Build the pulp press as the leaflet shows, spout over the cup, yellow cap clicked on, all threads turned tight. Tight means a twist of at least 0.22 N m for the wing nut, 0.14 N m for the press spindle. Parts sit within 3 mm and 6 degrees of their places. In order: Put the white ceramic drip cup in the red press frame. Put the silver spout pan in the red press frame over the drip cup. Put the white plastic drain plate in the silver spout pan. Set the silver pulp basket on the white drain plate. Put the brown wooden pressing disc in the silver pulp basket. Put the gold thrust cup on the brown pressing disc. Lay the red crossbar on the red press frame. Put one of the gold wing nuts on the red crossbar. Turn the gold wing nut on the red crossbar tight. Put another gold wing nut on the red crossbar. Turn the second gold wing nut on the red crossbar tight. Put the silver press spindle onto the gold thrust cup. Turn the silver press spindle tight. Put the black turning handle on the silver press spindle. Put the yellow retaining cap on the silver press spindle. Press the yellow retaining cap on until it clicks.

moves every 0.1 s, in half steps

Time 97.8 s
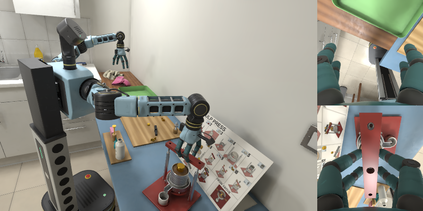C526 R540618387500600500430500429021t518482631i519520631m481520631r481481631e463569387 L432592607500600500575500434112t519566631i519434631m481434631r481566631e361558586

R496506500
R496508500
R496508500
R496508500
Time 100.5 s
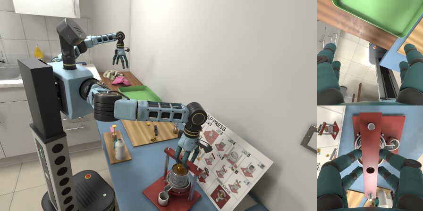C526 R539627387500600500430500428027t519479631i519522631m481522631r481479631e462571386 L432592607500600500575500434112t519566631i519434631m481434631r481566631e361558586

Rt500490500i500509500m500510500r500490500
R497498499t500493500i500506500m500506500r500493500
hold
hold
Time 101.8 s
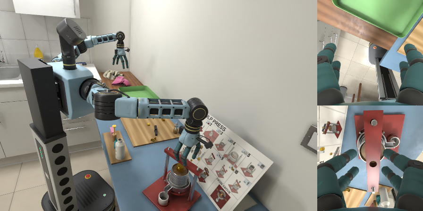C526 R540622390500600500428500431044t519470631i519530631m481530631r481470631e463570387 L432592607500600500575500434112t519566631i519434631m481434631r481566631e361558586

R516464631500544500500
R510492663500560500500
R494518675500574500500e536502518
R469540674502586499500e526506512
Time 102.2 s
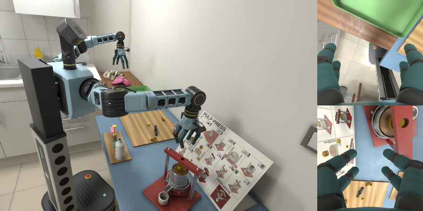C526 R541620414500600499410499456044t519470631i519530631m481530631r481470631e468568390 L432592607500600500575500434112t519566631i519434631m481434631r481566631e361558586

R448556669502594499500
R428568661502600499500
R418576653502604499500
R411582649503604501500
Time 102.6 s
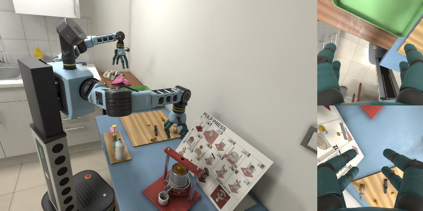C526 R531631438501600498400501507044t519470631i519530631m481530631r481470631e471568391 L432592607500600500575500434112t519566631i519434631m481434631r481566631e361558586

R408584647504606500500
R408586647504606500500
R406586643503604501500
R411586639503600501500
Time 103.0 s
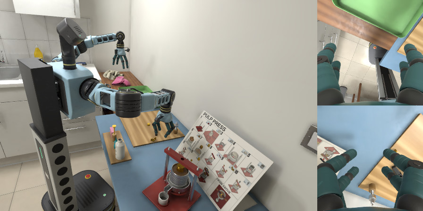C526 R518644460500600498419501559044t519470631i519530631m481530631r481470631e478571396 L432592607500600500575500434112t519566631i519434631m481434631r481566631e361558586

R420586621503588501500
R442584589504566498500
R461572555504540498500
R479548529502520499500
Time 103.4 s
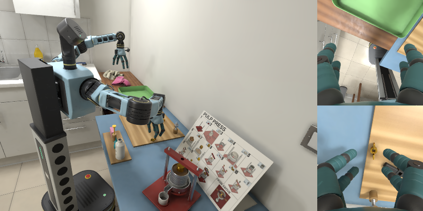C526 R509657474500600499444501583044t519470631i519530631m481530631r481470631e488582403 L432592607500600500575500434112t519566631i519434631m481434631r481566631e361558586

hold
hold
hold
hold
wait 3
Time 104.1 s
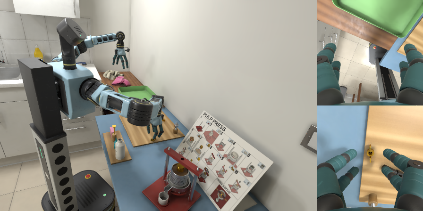C526 R508659475500600499446500584044t519470631i519530631m481530631r481470631e489584404 L432592607500600500575500434112t519566631i519434631m481434631r481566631e361558586

R499500498
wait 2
R499516498t500505500i500495500m500495500r500505500
R497534499502500499500
R497548499t500505500i500495500m500495500
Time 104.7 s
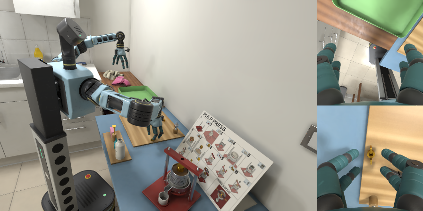C526 R508662475500600500446500584036t519474631i519526631m481526631r481474631e489584404 L432592607500600500575500434112t519566631i519434631m481434631r481566631e361558586

R496550502t500505500i500495500m500495500r500504500
R498536501t500505500i500495500m500495500r500504500
Rt500505500i500495500m500495500r500504500
R497506499t500505500i500495500m500495500r500504500
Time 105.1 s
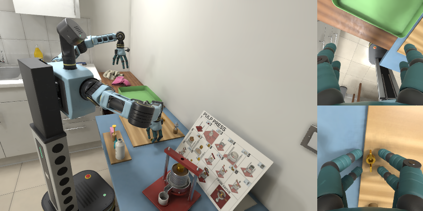C526 R509667475500600500446500584024t519480631i519521631m481521631r481478631e490587405 L432592607500600500575500434112t519566631i519434631m481434631r481566631e361558586

Rt500505500i500495500m500495500r500504500
Rt500505500i500495500m500495500r500504500
Rt500505500i500495500m500495500r500504500
Rt500505500i500495500m500495500r500504500
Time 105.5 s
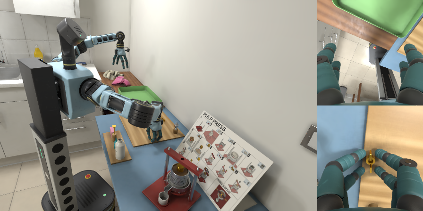C526 R508668475500600500446500584012t519486631i519515631m481515631r481482631e490587405 L432592607500600500575500434112t519566631i519434631m481434631r481566631e361558586

Rt500505500i500495500m500495500r500504500
Rt500505500i500495500m500495500r500504500
Rt500505500i500495500m500495500r500504500
Rt500505500i500495500m500495500r500504500
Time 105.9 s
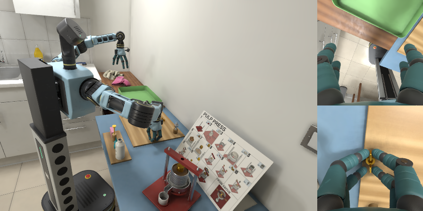C526 R508668475500600500446500584002t519492631i519510631m481510631r481487631e490587405 L432592607500600500575500434112t519566631i519434631m481434631r481566631e361558586

Rt500503500i500497500m500495500r500504500
Rt500500499i500500499m500495500r500504500
Ri500500499m500499500r500504500
Rt500505498i500493497m500496498r500504498
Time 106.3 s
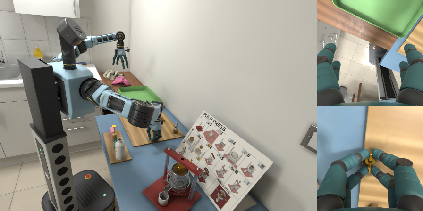C526 R508668475500600500446500584002t519492631i519510631m481507632r481490631e490587405 L432592607500600500575500434112t519566631i519434631m481434631r481566631e361558586

Rt500510496i500485494m500489494r500511495
Rt500514494i500479490m500481489r500517491
Rr500517491
Rt500513494
hold
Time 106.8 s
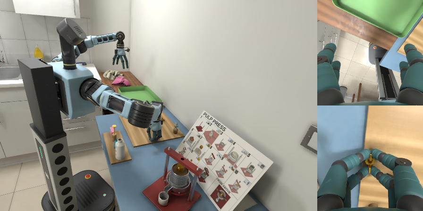C526 R508668475500600500446500584000t519494631i519508631m481506630r481491630e490587405 L432592607500600500575500434112t519566631i519434631m481434631r481566631e361558586

hold
R502472490
R508446476
R522418442500498500500e458436461
R535404409e436418449
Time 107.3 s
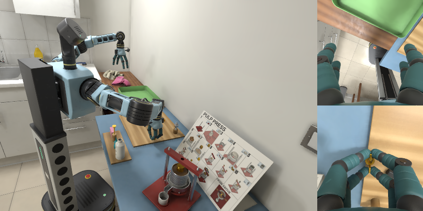C526 R510662472500600500446500584000t519494631i519508631m481506630r481491630e488582403 L432592607500600500575500434112t519566631i519434631m481434631r481566631e361558586

R546398378
R552396362500498500500
R555398356
R557398355500498500500
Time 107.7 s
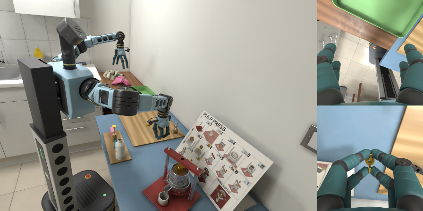C526 R518646453500600501445500583000t519494631i519508631m481506630r481491630e474568394 L432592607500600500575500434112t519566631i519434631m481434631r481566631e361558586

R557398355e426462472
R556398353498498501500e440478479
R557400351498496501500e456488484
R557402351e473494491
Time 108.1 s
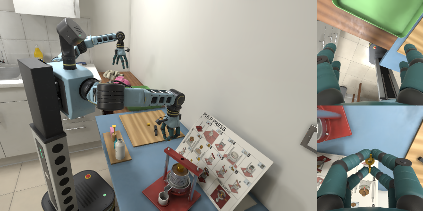C526 R527631431500600501444499583000t519494631i519508631m481506630r481491630e463563390 L432592607500600500575500434112t519566631i519434631m481434631r481566631e361558586

R558408348
R561414344
R562426342499498498500
R563440336
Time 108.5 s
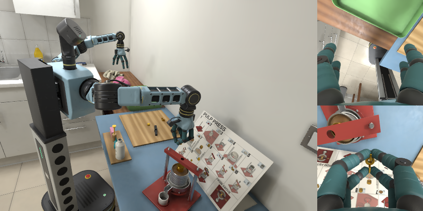C526 R537617407500600501443499582000t519494631i519508631m481506630r481491630e463563390 L432592607500600500575500434112t519566631i519434631m481434631r481566631e361558586

R565462335497498499500
R561484340497498499500
R548508369
R532524403
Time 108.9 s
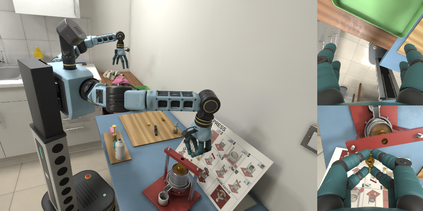C526 R548613383500600502442498581000t519494631i519508631m481506630r481491630e472566393 L432592607500600500575500434112t519566631i519434631m481434631r481566631e361558586

R518526442
R508518471
hold
R498504496
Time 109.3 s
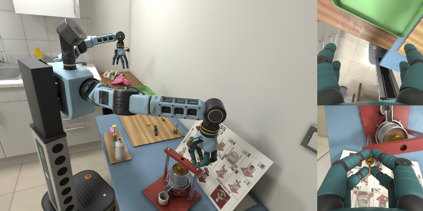C526 R550616376500600501441499581000t519494631i519508631m481506630r481491630e476569395 L432592607500600500575500434112t519566631i519434631m481434631r481566631e361558586

hold
hold
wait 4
R496498502
hold
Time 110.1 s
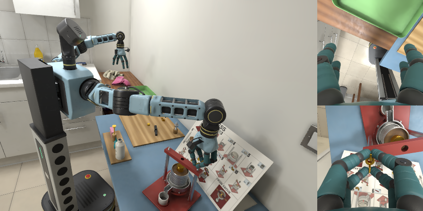C526 R550617376500600500442500581000t519494631i519508631m481506630r481491630e476569395 L432592607500600500575500434112t519566631i519434631m481434631r481566631e361558586

hold
R496498500
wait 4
R496502500
R496506500
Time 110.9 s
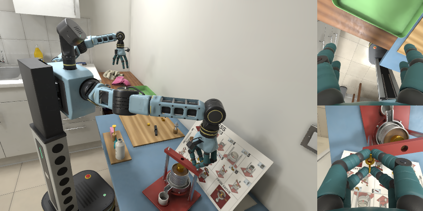C526 R550617376500600500442500581000t519494631i519508631m481506630r481491630e476569395 L432592607500600500575500434112t519566631i519434631m481434631r481566631e361558586

R496510500
R496512500
R496512500
R496512500
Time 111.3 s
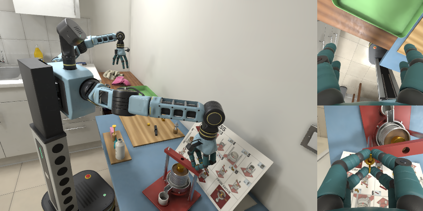C526 R550619376500600500442500581000t519494631i519508631m481506630r481491630e476569394 L432592607500600500575500434112t519566631i519434631m481434631r481566631e361558586

R496512500
R497510499
hold
R497502499
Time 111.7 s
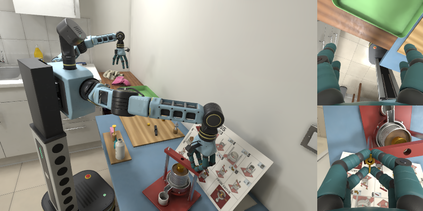C526 R550621376500600500442500581000t519494631i519508631m481506630r481491630e475570394 L432592607500600500575500434112t519566631i519434631m481434631r481566631e361558586

hold
hold
R497498499
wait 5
Rt500508497i500487495m500488494r500512495
Rt500502499i500497499m500497499r500503499
Rt500498500i500502500m500502500r500498500
Rt500496500i500503500m500503500r500496500
Rt500492500i500506500m500507500r500493500
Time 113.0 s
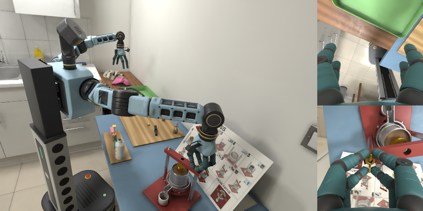C526 R550621376500600500442500581003t519492631i519511631m481508631r481489630e476570394 L432592607500600500575500434112t519566631i519434631m481434631r481566631e361558586

Rt500480500i500519499m500521499r500481500
Ri500517499m500519500r500485500
Ri500511499m500513500r500490500
Ri500504500
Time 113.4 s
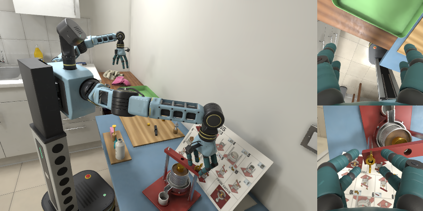C526 R550621376500600500442500581038t519473631i519527631m481526631r481473631e475570394 L432592607500600500575500434112t519566631i519434631m481434631r481566631e361558586

hold
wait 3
R496498500501500497500
R496496500504500494500
R496494500508500489500
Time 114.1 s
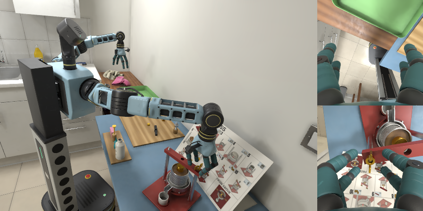C526 R550621376502600501442500581040t519472631i519528631m481528631r481473631e475570394 L432592607500600500575500434112t519566631i519434631m481434631r481566631e361558586

R495494498512500483500
R493492499516500479500
R491492500519500475500
R487490502520500472500
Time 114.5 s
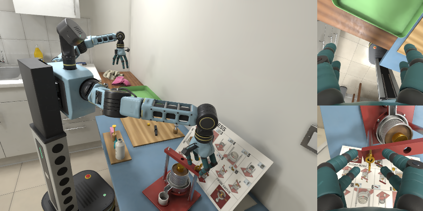C526 R550620376513599509441500581040t519472631i519528631m481528631r481473631e469569390 L432592607500600500575500434112t519566631i519434631m481434631r481566631e361558586

R486492503521500471500
R487492504521500471500
R487492504521500471500
R487492504519500475500
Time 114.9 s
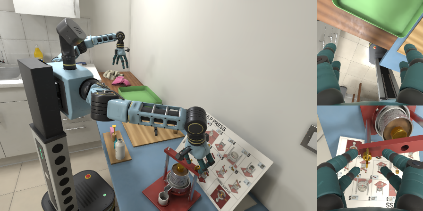C526 R548619377527594520442500581040t519472631i519528631m481528631r481473631e460570386 L432592607500600500575500434112t519566631i519434631m481434631r481566631e361558586

R488492504515500477500
R490494503513500482500
R492496502509500487500
R491498504
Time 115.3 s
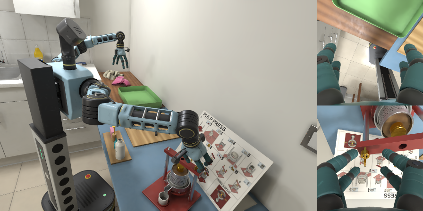C526 R548618377536590526442500581040t519472631i519528631m481528631r481473631e454572383 L432592607500600500575500434112t519566631i519434631m481434631r481566631e361558586

R491498509
R488498513
R487498513
R486498512
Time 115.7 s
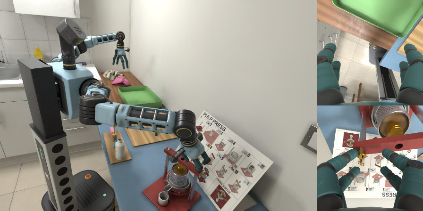C526 R546618379537589526442500581040t519472631i519528631m481528631r481473631e451572382 L432592607500600500575500434112t519566631i519434631m481434631r481566631e361558586

R486498512
R487498511
R488498513
R487498515t500503500
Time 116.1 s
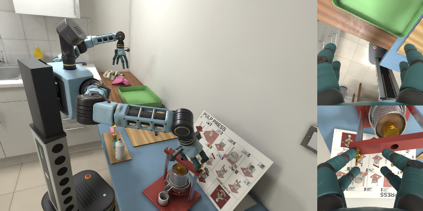C526 R545618380537589526442500581042t519470631i519528631m481528631r481473631e449572382 L432592607500600500575500434112t519566631i519434631m481434631r481566631e361558586

R488498517
R490498516t500504500
R493498517
R495498516t500504499
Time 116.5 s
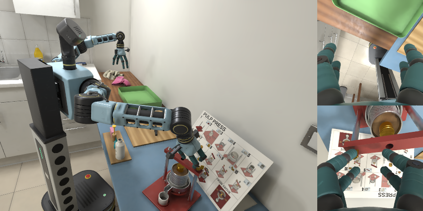C526 R544618383537589526442500581041t519471631i519528631m481528631r481473631e448571382 L432592607500600500575500434112t519566631i519434631m481434631r481566631e361558586

R497498517t500504499
R500498518
R504498516t500503500
R504498516
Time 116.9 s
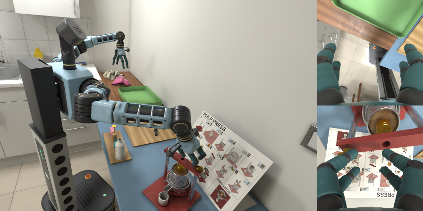C526 R544618385537589526442500581040t519472631i519528631m481528631r481473631e448571382 L432592607500600500575500434112t519566631i519434631m481434631r481566631e361558586

R506498517
R507498514
R511498513
R512500510
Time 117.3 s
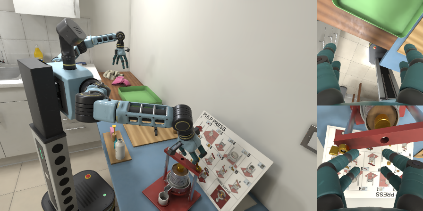C526 R545618387537589526442500581038t519474631i519528631m481528631r481473631e449570382 L432592607500600500575500434112t519566631i519434631m481434631r481566631e361558586

R511500508t499500500
R513500507
R513498504t499499500
R515498504t499498500e519510502
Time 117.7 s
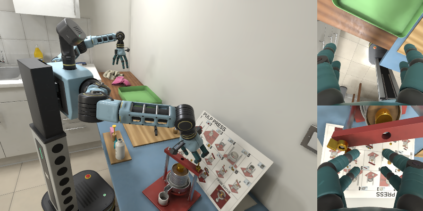C526 R548618389537589527442500581037t518475631i519528631m481528631r481473631e451570383 L432592607500600500575500434112t519566631i519434631m481434631r481566631e361558586

R514498502
R513498500t500497500
R513498496t500497500
R512500492t500496500
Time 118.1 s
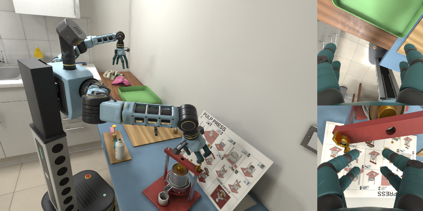C526 R550618389537589527442500581037t518474630i519528631m481528631r481473631e454572383 L432592607500600500575500434112t519566631i519434631m481434631r481566631e361558586

R512500492
R511500490t500496501
R510500488t500496501
R508500485t501495501
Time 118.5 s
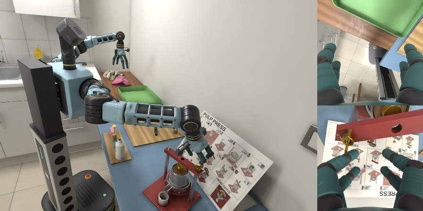C526 R552618388537589526442500581038t518473631i519528631m481528631r481473631e456572384 L432592607500600500575500434112t519566631i519434631m481434631r481566631e361558586

R507500483
R504500482
R502500481
R497500481t500496501
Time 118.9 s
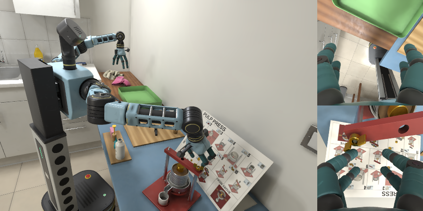C526 R553618385537589526442500581040t519471631i519528631m481528631r481473631e457573384 L432592607500600500575500434112t519566631i519434631m481434631r481566631e361558586

R496500482
R494500483
R492500484
R490498485t500499500
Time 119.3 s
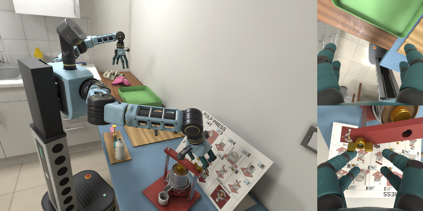C526 R553618383537589526441500581042t519470632i519528631m481528631r481473631e458573384 L432592607500600500575500434112t519566631i519434631m481434631r481566631e361558586

R488498486
R485498487
R483498488t500501500
R482498491
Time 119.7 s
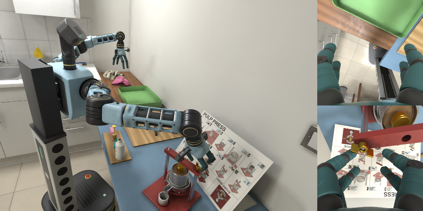C526 R551618381537589526441500581042t518470632i519528631m481528631r481473631e456573384 L432592607500600500575500434112t519566631i519434631m481434631r481566631e361558586

R482498491
R481498494t500502499
R480498496
R480498496
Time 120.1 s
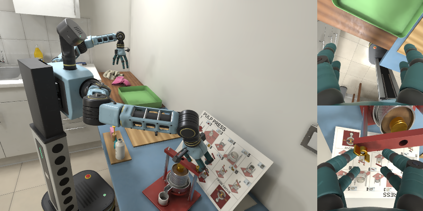C526 R549618380537589526441500581041t518470631i519528631m481528631r481473631e454573383 L432592607500600500575500434112t519566631i519434631m481434631r481566631e361558586

R479498499
R480498501t501503500
R480498505
R481498507
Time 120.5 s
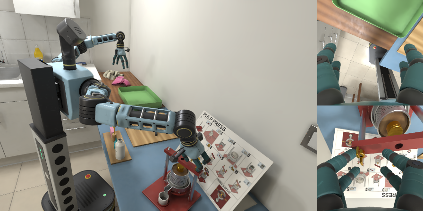C526 R546618380537589526442500581041t519470631i519528631m481528631r481473631e451572382 L432592607500600500575500434112t519566631i519434631m481434631r481566631e361558586

R482498509t500504499
R483498511
R487498513
R487498515
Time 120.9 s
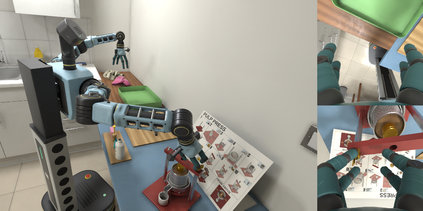C526 R544618381537589526442500581040t519472631i519528631m481528631r481473631e449572382 L432592607500600500575500434112t519566631i519434631m481434631r481566631e361558586

R490496516t500503500
R492496515
R495498516
R497498517
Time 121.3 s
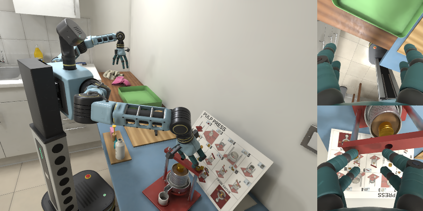C526 R544618384537589526442500581039t519472631i519528631m481528631r481473631e448571382 L432592607500600500575500434112t519566631i519434631m481434631r481566631e361558586

R500498518
R502498517
R505498515
R505498515
